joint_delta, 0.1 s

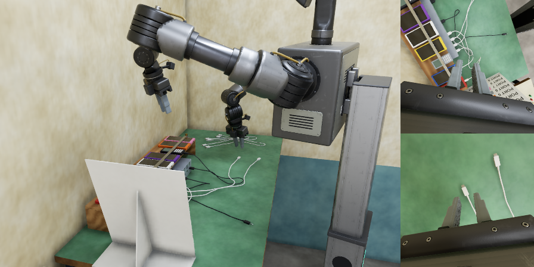R joints 82 36 -125 82 -65 -11 -122, 503 -422 85, -5 -30 -95, -99 15 0, 26. L joints 116 31 -110 96 -69 35 44, 528 185 422, -13 -29 -95, -91 41 0, 20. Torso joints 922. Base. Camera -182 1120 732, 49 -81 -33, -86 -52 0

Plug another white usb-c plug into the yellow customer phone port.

R460510516477540447353500 L500500499498500501498500 B500500500
